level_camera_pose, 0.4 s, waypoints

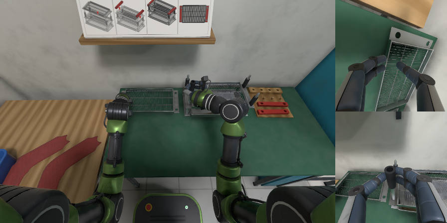R 114 478 476, -15 37 92, 99 -1 17, 16, tips 0 -18 145, 12 15 147, -12 16 146. L -214 656 480, -5 93 37, -15 -38 91, 22, tips 0 20 146, 12 -18 147, -12 -19 146. Base. Head 0 55. Camera 1509, 0 82 57, 100 0 0
R528619369485537592599499517016t500500500i500500500m500500500 L446664370495593537485462591022t500500500i500500500m500500500 B500500500 E500500

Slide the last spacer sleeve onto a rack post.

R528623369485537591599500517001t500508497i500494498m500495498 L447664370495593538485462591022
